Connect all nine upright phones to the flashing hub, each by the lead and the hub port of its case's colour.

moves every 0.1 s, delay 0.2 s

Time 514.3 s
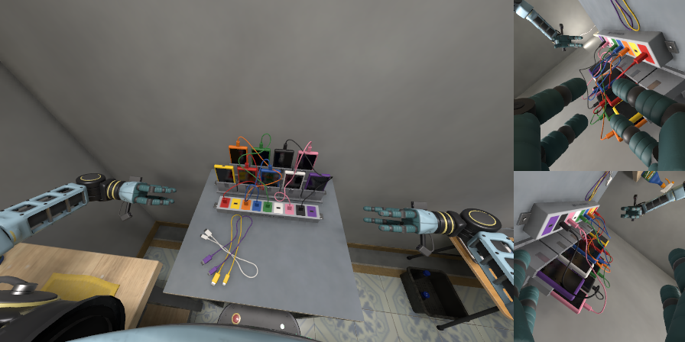C548 R589617310405521521471422445111t519434631i519566631m481566631r481434631e615592228 L429617329598521499483578560020t519518631i519482631m481482631r481518631e379571261

R499499498499500499500t500501500i500498500m500499500r500501500
R496498493496500497500t500512500i500488500m500488500r500512500
R491497488491500493500i500488500
R480498486486500489500t500511500i500488500m500489500r500511500
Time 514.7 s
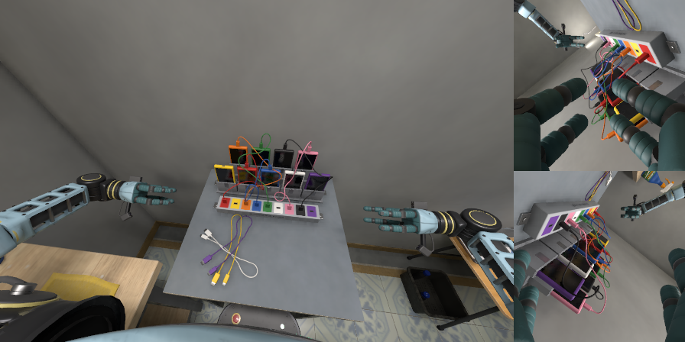C548 R588617310405521521470421446111t519435631i519565631m481565631r481435631e616592227 L429617329598521499484578560020t519518631i519482631m481482631r481518631e379571262

R469500488482500486500t500510499i500489499m500490499r500511499
R461502491480501484500t500511498i500489498m500490499r500511499
R458504494480501484500t500511494i500488493m500489495r500511495e512477502
R456505497481502484500t500514486i500486486m500488488r500513487
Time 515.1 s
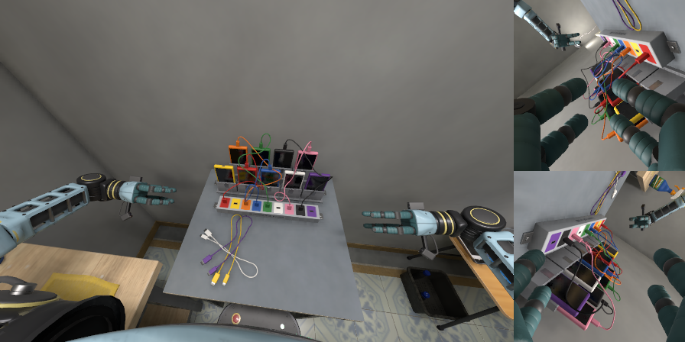C548 R581617307408537517460418459084t519450631i519550631m481551631r481449631e619586223 L429617329598521499484578560020t519518631i519482631m481482631r481518631e379571262

R455507499483503485500t500516483i500483483m500483482r500517482
R454508501484503486500t500513485i500486485m500485484r500514484
R454509502486504487500t500509490i500490489m500489488r500511488
R454509503487504487500t500508495i500492494m500491493r500509493
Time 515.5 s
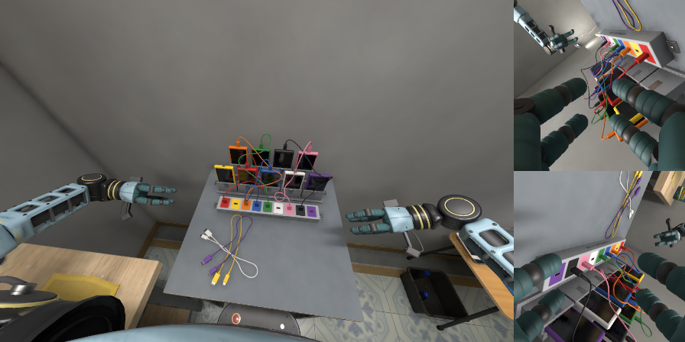C548 R567620306417556508444420478048t519469616i519533618m481534619r481466619e622582226 L429617329598521499484578560020t519518631i519482631m481482631r481518631e379571262

R454509504488504487500t500510498i500492497m500492496r500508496
R454510504488504487500t500511499i500490498m500491497r500510498
R454510504489505487500t500505500i500494499m500491499r500506499
R454510504489505487500t500504500i500494500m500494500r500505500
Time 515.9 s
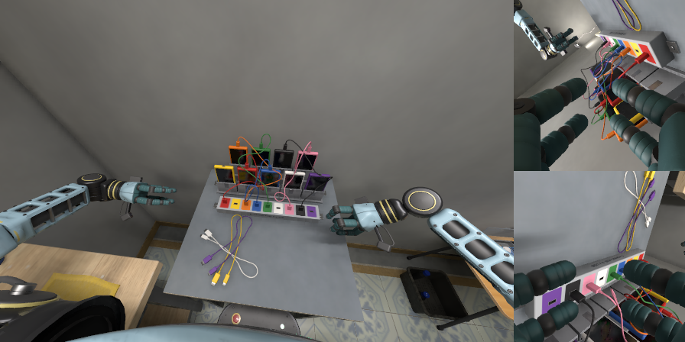C548 R551624307427568502432427493026t519480609i519522610m481523610r481477610e619587236 L429617329598521499484578560020t519518631i519482631m481482631r481518631e379571262

R454510504490505487500t500502500i500496500m500495500r500505500
R454511504490505487500t500506497i500492496m500494496r500508496
R455512505490506487500t500501500i500498500m500498500r500503500
R455513505491506486500
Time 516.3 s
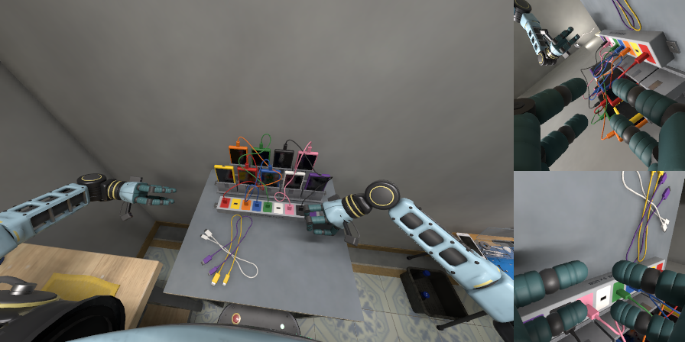C548 R536628308438578496422438506014t519485609i519515609m481515609r481484609e610594248 L429617329598521499484578560020t519518631i519482631m481482631r481518631e379571261

R455513504491506486500
R455513504492507486500
R456514504492507486500
R456515504492507485500
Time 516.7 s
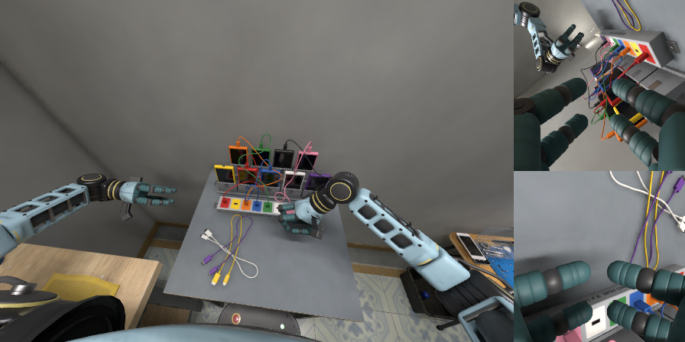C548 R521633310451586490414453518011t519486609i519514609m481514609r481486609e597599262 L429617329598521499484578560020t519518631i519482631m481482631r481518631e379571261

R456516504492507484500
R457517504492508483500
R458519504493509482500
R461523502493509482500
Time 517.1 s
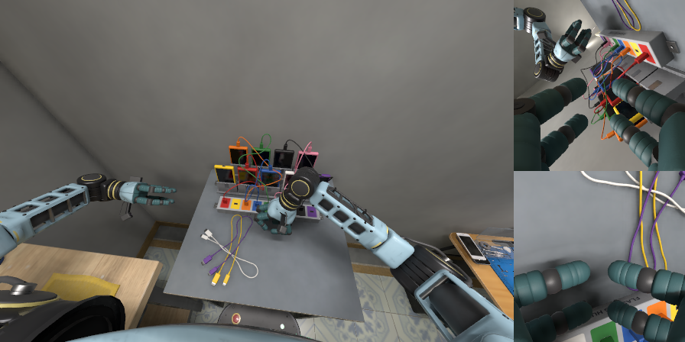C548 R506638312466593484409471529011t519486609i519514609m481514609r481486609e581600273 L429617329598521499484578560020t519518631i519482631m481482631r481518631e380571261

R464525501494509483500
R473525499496507486500
R482522498497505490500
R492515497
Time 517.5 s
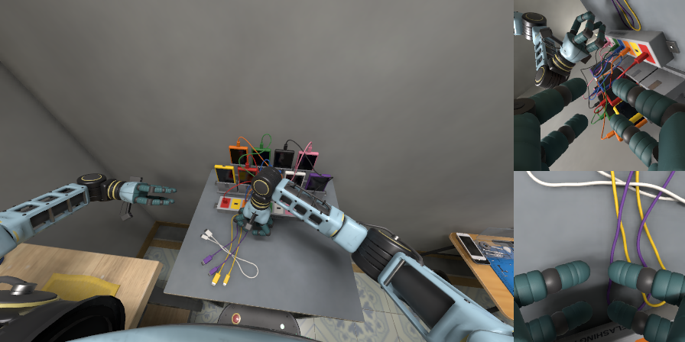C548 R494646312484596478409494540011t519486609i519514609m481514609r481486609e562598279 L429617329598521499484578560020t519518631i519482631m481482631r481518631e380571261

hold
hold
hold
hold
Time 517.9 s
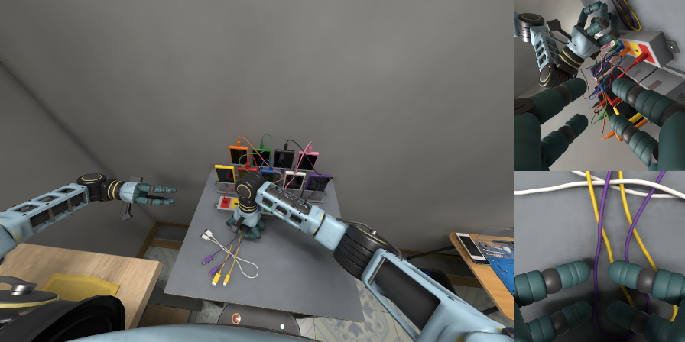C548 R490651312489597476410501543011t519486609i519514609m481514609r481486609e558598279 L430617329598521499484578560020t519518631i519482631m481482631r481518631e380571261

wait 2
R502499499
hold
R502500499
hold
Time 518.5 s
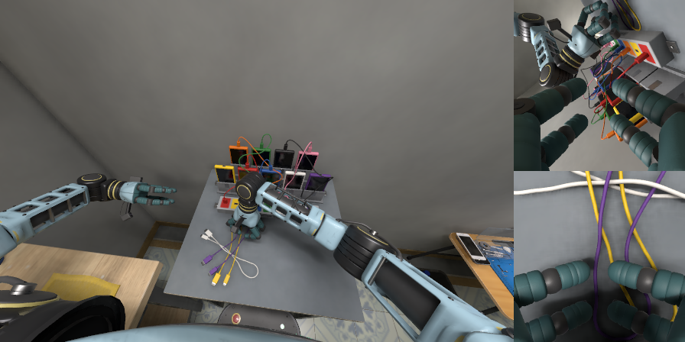C548 R490651312489597476410500543011t519486609i519514609m481514609r481486609e558598279 L430617329598521499484578560020t519518631i519482631m481482631r481518631e380571261

hold
R501501499
R501502498
R501504496
R501505495
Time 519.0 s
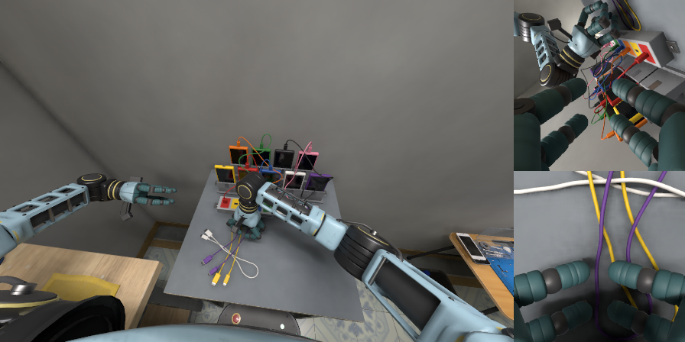C548 R491652312489597476410500543011t519486609i519514609m481514609r481486609e558598279 L430617329598521499484578560020t519518631i519482631m481482631r481518631e380571261

R501506496501500500500
R501506497
R501506498
R501506499
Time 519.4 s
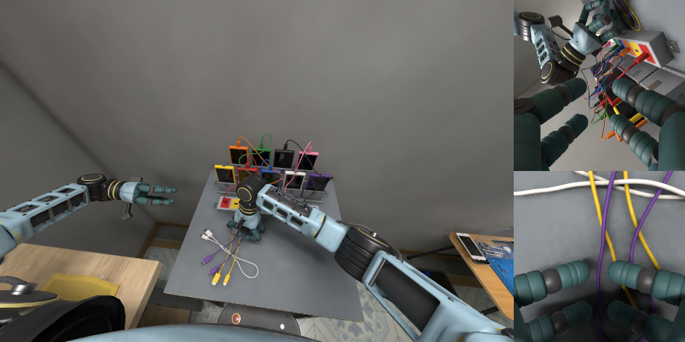C548 R491653311489597477410500543011t519486609i519514609m481514609r481486609e559599279 L430617329598521499484578560020t519518631i519482631m481482631r481518631e380571261

R501506499
R501505499
R501499499
hold
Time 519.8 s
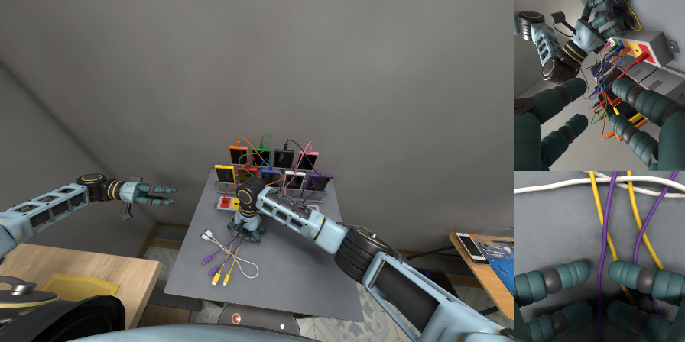C548 R491655311489597477410500543011t519486609i519514609m481514609r481486609e559599278 L430617329598521499484578560020t519518631i519482631m481482631r481518631e380571261

Rr500499501
hold
hold
hold
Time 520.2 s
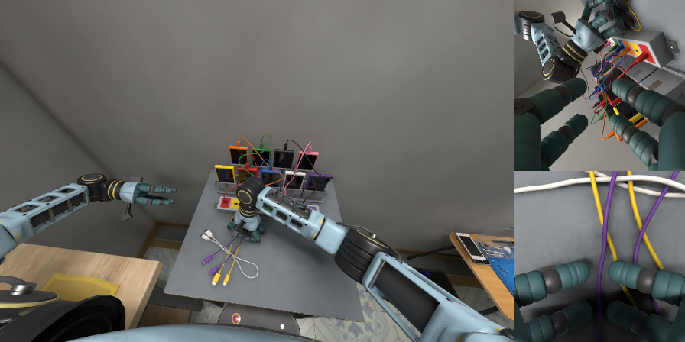C548 R491655311489597477410500543011t519486609i519514609m481514609r481486609e559599278 L430617329598521499484578560020t519518631i519482631m481482631r481518631e380571261

Rt500503500i500498500m500498500r500502500
Rt500505500i500495500m500495500r500505500
Rt500505500m500495500
Rt500505500i500495500m500495500r500505500
Rt500505500i500495500m500495500r500505500
R500500499t500505500i500495500m500495500r500505500
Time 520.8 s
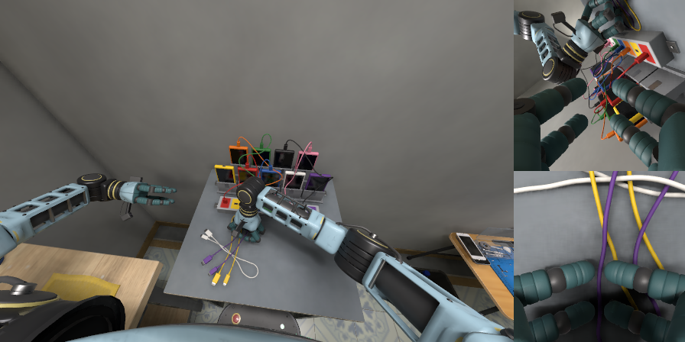C548 R491655311489597477410500543003t519491609i519510609m481510609r481490609e559599278 L430617329598521499484578560020t519518631i519482631m481482631r481518631e380571261

Rt500503498i500495497m500495497r500505497
R501501499t500510491i500485487m500485487r500515487
Rt500515484i500478475m500478475r500522475
Rt500517481i500476469m500476469r500524469
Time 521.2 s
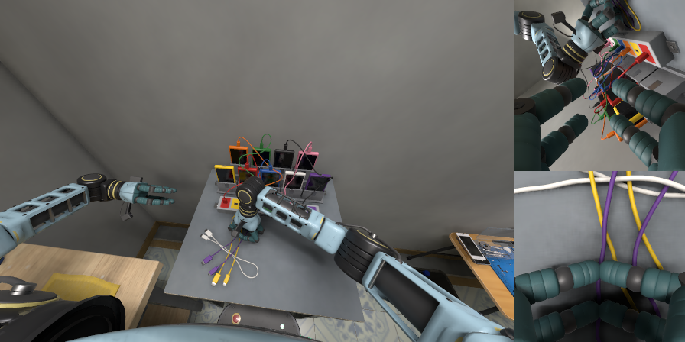C548 R491655311489597477410500543000t519494609i519507609m481506609r481493609e558599278 L430617329598521499484578560020t519518631i519482631m481482631r481518631e380571261

Ri500477471
Rt500516484r500524470
hold
R501501498
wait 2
R501499499
R501497499
R500493499
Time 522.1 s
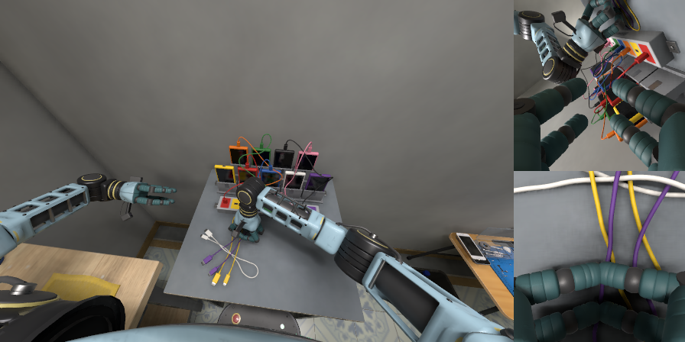C548 R491656311489597477410500543000t519496606i519505607m481506609r481495608e559599278 L430617329598521499484578560020t519518631i519482631m481482631r481518631e380571261

R501489499
R502482499
R504476498
R508469498501498500500
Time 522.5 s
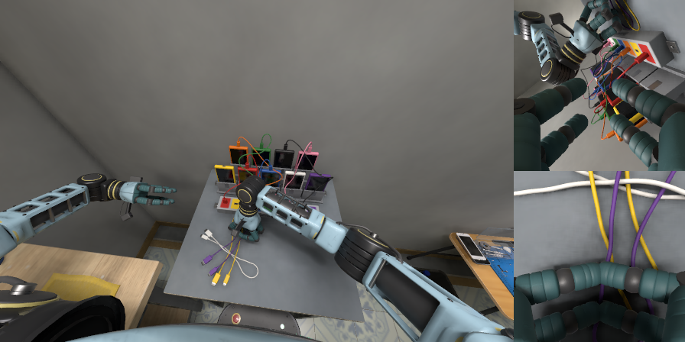C548 R491652311489597477410500543000t519496606i519505607m481506609r481495608e559599279 L430617329598521499484578560020t519518631i519482631m481482631r481518631e380571261

R514464497503495500500
R522463497505491499500
R529467497507488498500e529487508
R536474497508486497500e536483508
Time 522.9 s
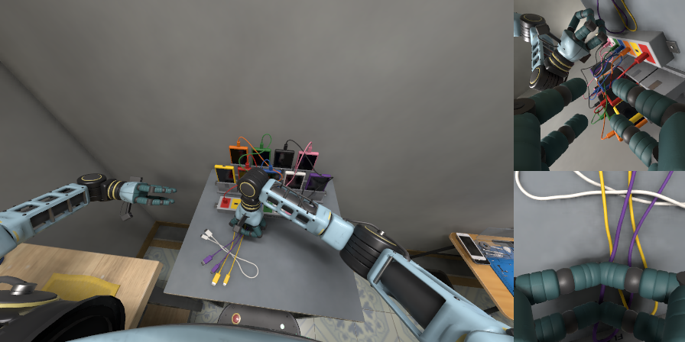C548 R495641311490597480408499539000t519496606i519505607m481506609r481495608e564597280 L430617329598521499484578560020t519518631i519482631m481482631r481518631e380571261

R541481496509485497500e542479507
R544489495508486497500e544480503
R545495495506488497500e542484498
R538499495504491497500
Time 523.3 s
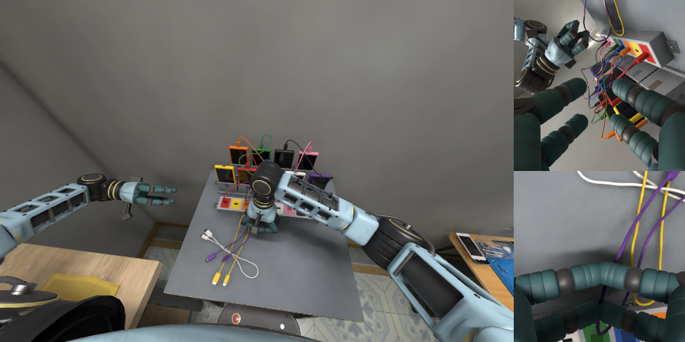C548 R507634310495599489403498524000t519496606i519505607m481506609r481495608e577592282 L429618329598521499484578560020t519518631i519482631m481482631r481518631e380571261

R528501496
R516501497501497499500
hold
hold
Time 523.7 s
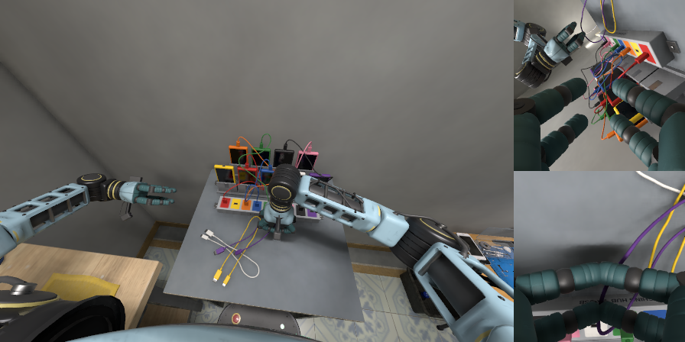C548 R517634309498600493401500516000t519496606i519505607m481506609r481495608e587589280 L429617329598521499484578560020t519518631i519482631m481482631r481518631e379571261

hold
R505501497500494500500 L502505494505501505500t500495500i500505500m500505500r500494500
R508502496500488500500 L505512490512503511500e496493493
R512503495500480500500 L515522487520507518500i500505500e496494490
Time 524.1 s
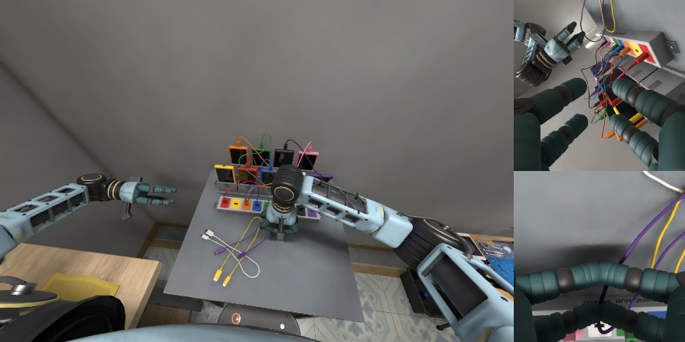C548 R518634309499600493401500514000t519496606i519505607m481506609r481495608e587589280 L429618329598522499484577561019t519518631i519482631m481482631r481517631e380570261

R513503495501475500500 L527528486526510524500t500495500i500505500m500505500r500494500e496494489
R514503495501471500500 L540530486529513528500t500495500i500505500m500504500r500494500e497496492
R513502496500470500500 L550527484529516529500i500505500m500504500
R513502497500470500500 L557523481528519530500t500495500i500505500m500505500r500494500
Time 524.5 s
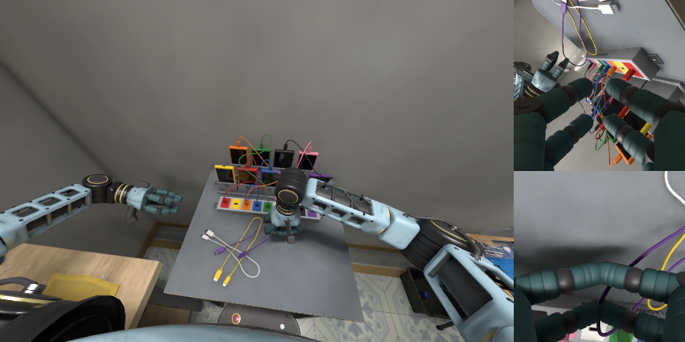C548 R522636308501600493401500487000t519496606i519505607m481506609r481495608e591587279 L437627325589545498475554581006t519511631i519488631m481488631r481510631e378568258

R512502497500470499500 L562518478527521529500t500495500i500505500
R512502498500469499500 L564513474525524529500t500495500i500505500m500505500
R512502498499469499500 L565509472524526529500t500496499i500506498m500506498r500493497
R512502498499470500500 L563507471521527529500t500491496i500514493m500514494r500485493
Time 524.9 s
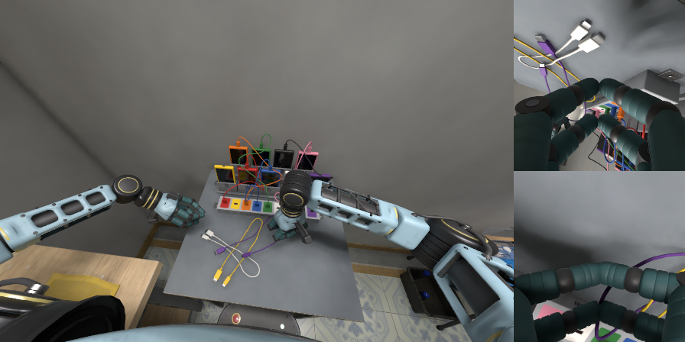C548 R526636307503600494411500454000t519496606i519505607m481506609r481495608e594585279 L456636318568573497485519597000t519506631i519493632m481492631r481506632e379570259

R512503497499471500500 L560505472520528529500t500496498i500507497m500506497r500493497
R511503497499475500500 L553503471517529529500
R509502498499480500500 L546502470514531530500m500506498
R506501498499488500500 L534504469511532530500m500505498e556533545
